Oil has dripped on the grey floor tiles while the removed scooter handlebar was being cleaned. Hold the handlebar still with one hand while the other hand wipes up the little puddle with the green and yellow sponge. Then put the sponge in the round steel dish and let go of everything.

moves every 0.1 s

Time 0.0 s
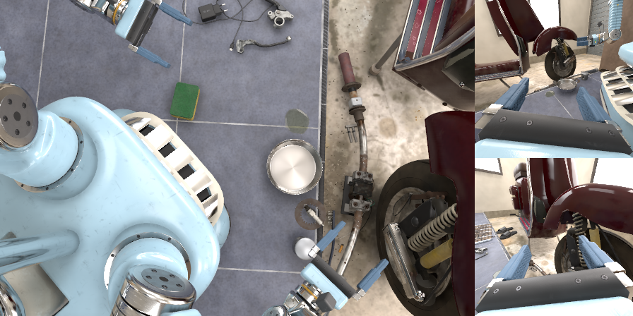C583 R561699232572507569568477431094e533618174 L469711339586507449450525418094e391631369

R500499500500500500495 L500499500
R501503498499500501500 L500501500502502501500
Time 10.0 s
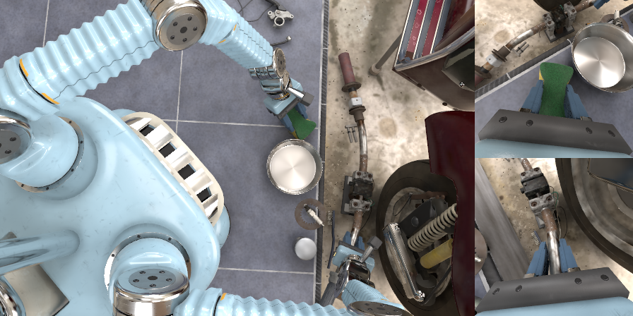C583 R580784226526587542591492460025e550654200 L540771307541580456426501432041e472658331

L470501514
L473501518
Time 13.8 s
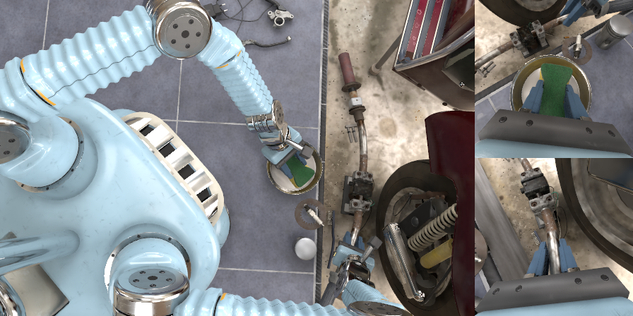C583 R580784226526587542591492459024e550654200 L539766274540580456426500433041e475655326

L500504501
hold
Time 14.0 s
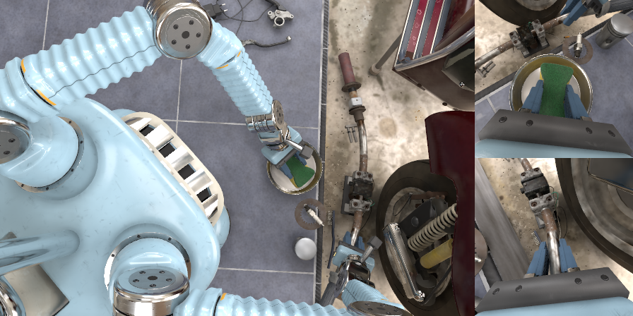C583 R580784226526587542591492459024e550654200 L539767274540580456426500433041e475656327

hold
hold
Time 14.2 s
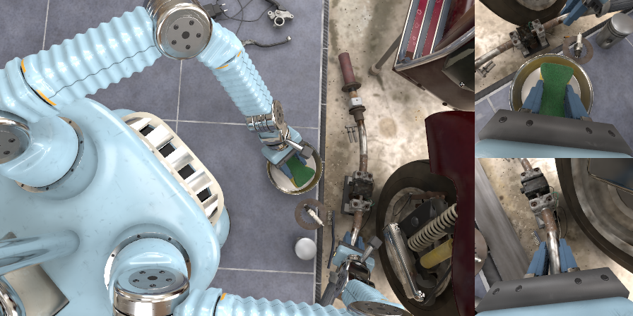C583 R580784226526587542591492459024e550654200 L539767274540580456426500433041e475656326

L500498500
hold
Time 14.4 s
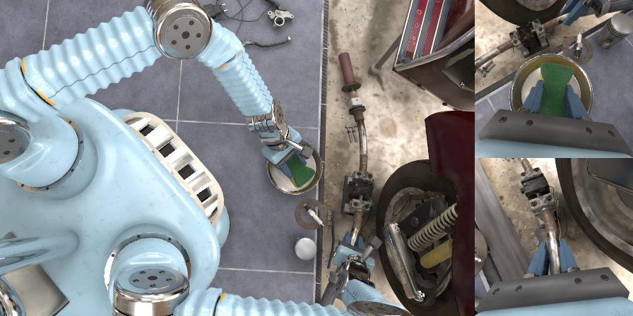C583 R580784226526587542591492459024e550654200 L539767274540580456426500433041e475656326

hold
hold
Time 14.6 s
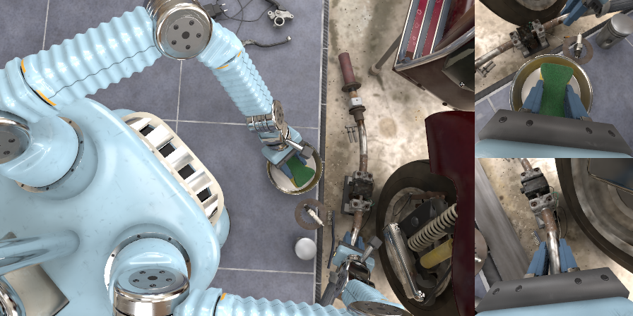C583 R580784226526587542591492459024e550654200 L539767274540580456426500433041e475656326

L500498500
hold
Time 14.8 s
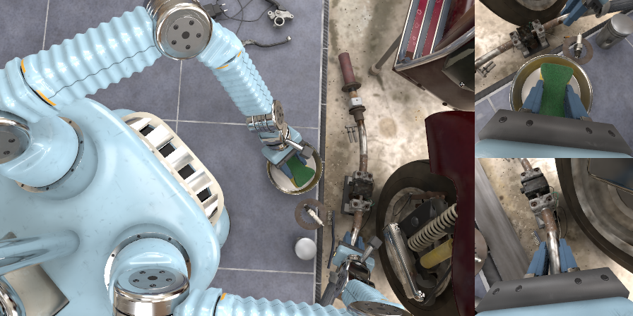C583 R580784226526587542591492459024e550654200 L539767274540580456426500433041e475656326

hold
hold
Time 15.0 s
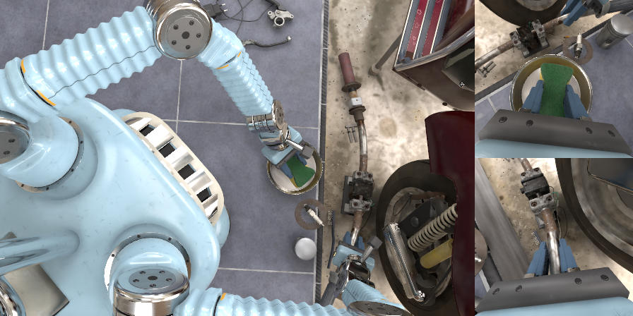C583 R580784226526587542591492459024e550654200 L539767274540580456426500433041e475656326

hold
R499499500500500500523 L500499500500500500534
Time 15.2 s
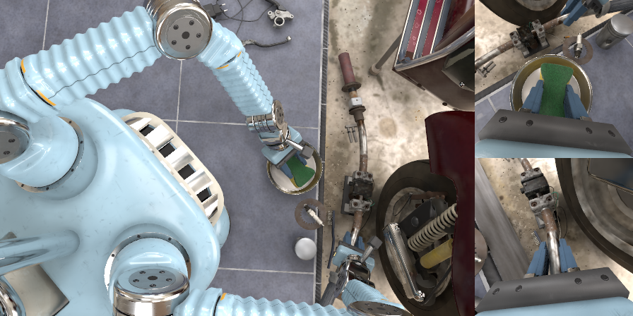C583 R580784226526587542591492459024e550654200 L539767274540580456426500433041e475656326

hold
hold
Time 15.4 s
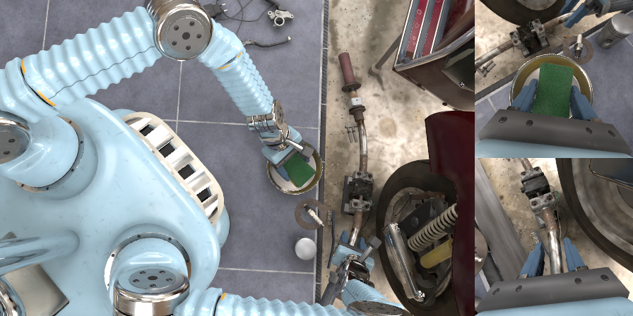C583 R580784226526587542591492459046e550654200 L539767274540580456426500433070e475656326

hold
hold
